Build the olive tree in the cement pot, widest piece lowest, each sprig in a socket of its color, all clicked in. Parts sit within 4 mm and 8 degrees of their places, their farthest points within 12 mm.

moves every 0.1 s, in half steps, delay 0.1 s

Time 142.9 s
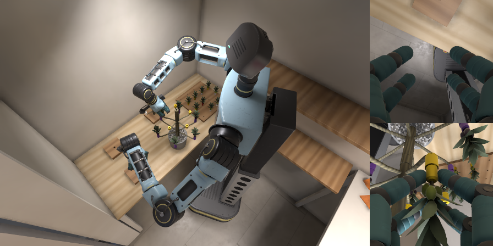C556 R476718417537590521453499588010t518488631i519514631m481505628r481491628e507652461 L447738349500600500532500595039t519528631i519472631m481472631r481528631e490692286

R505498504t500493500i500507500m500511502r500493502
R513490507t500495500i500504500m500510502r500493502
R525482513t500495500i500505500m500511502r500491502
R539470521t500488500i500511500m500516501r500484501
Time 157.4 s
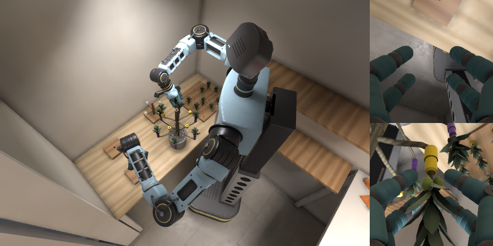C556 R498715433541591506485500599036t519473631i519526631m481525631r481475631e526651487 L447738349500600500532500595039t519528631i519472631m481472631r481528631e490692286

R586464562502492499500
R583488590500488497500
R575510607500486497500
R562538616500484497500
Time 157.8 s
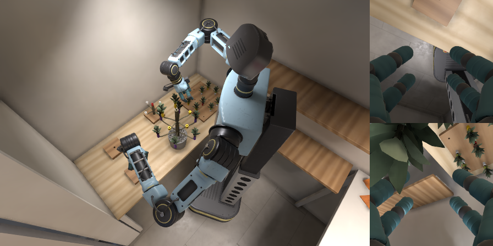C556 R510711443541591508481500598046t519469631i519531631m481531631r481469631e540649496 L447738349500600500532500595039t519528631i519472631m481472631r481528631e489692286

R551558618502482499500
R541572615502482499500e584522526
R536582611502482499500
R532588610502482499500
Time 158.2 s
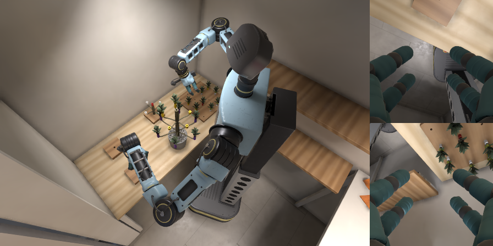C556 R517719461540591511473500596046t519469631i519531631m481531631r481469631e555653502 L447738349500600500532500595039t519528631i519472631m481472631r481528631e490692286

R532592610502484499500
R533592611501484502500
R536590611501484502500
R537588613
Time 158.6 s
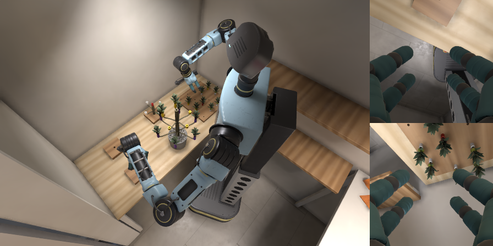C556 R521734478540591514465501594046t519469631i519531631m481531631r481469631e564656503 L447738349500600500532500595039t519528631i519472631m481472631r481528631e490692286

R540586613
R542582614
R545578617
R549574619
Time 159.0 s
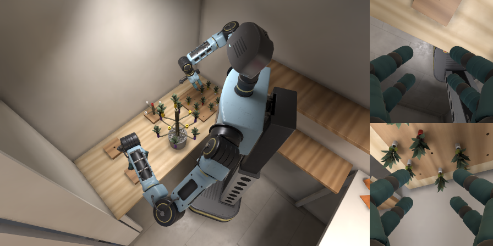C556 R527747496539591515462501592046t519469631i519531631m481531631r481469631e570659503 L447738349500600500532500595039t519528631i519472631m481472631r481528631e490692286

R551568618e510506500
R551560612503498500500
R547550600
R538538579
